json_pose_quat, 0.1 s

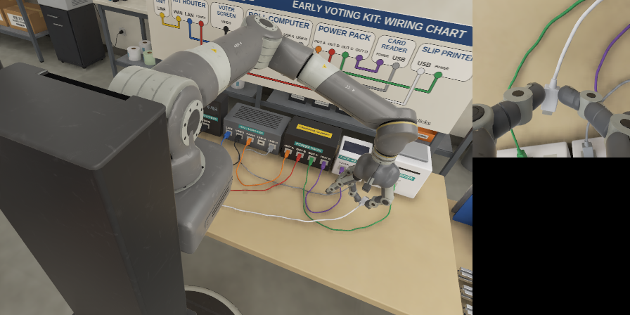R 468 -413 92, 5 -5 -100, 30 95 -3, 13, tips 0 -19 175, 30 98 175, 0 17 177, -30 94 176. Base. Camera -259 -245 775, 71 25 -66, 38 -92 6
{"arm": {"position": [0.468, -0.413, 0.092], "rotation": [0.030, 0.150, 0.988, -0.021], "gripper": 0.013, "thumb": [0.000, -0.019, 0.175], "index": [0.030, 0.098, 0.175], "middle": [0.000, 0.017, 0.177], "ring": [-0.030, 0.094, 0.176]}, "base": [0.000, 0.000, 0.000]}

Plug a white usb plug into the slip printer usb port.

{"arm": {"position": [0.505, -0.442, 0.091], "rotation": [0.041, 0.033, 0.998, -0.019], "gripper": 0.000, "thumb": [0.000, -0.009, 0.171], "index": [0.030, 0.097, 0.176], "middle": [0.000, 0.002, 0.171], "ring": [-0.030, 0.094, 0.177]}}
